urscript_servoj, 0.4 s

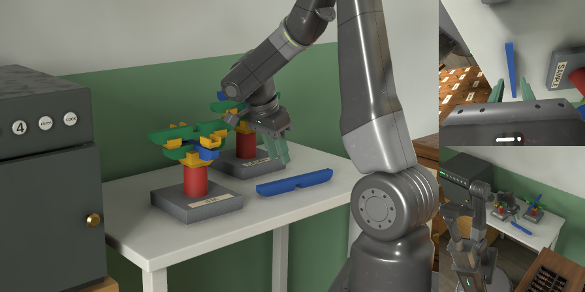R joints 21 24 104 -23 59 -66, 373 -264 871, -18 -29 -94, 85 -52 0, 34. Torso joints 326. Base. Camera -103 1054 1310, 41 -87 -28, -90 -43 -1
servoj([0.3651, 0.4185, 1.8068, -0.4041, 1.0234, -1.1586])
rq_move(177)
set_torso([0.326])
set_base([0.000, 0.000, 0.0000])

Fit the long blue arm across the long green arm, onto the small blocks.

servoj([0.3767, 0.4720, 1.8501, -0.4621, 0.9457, -1.1044])
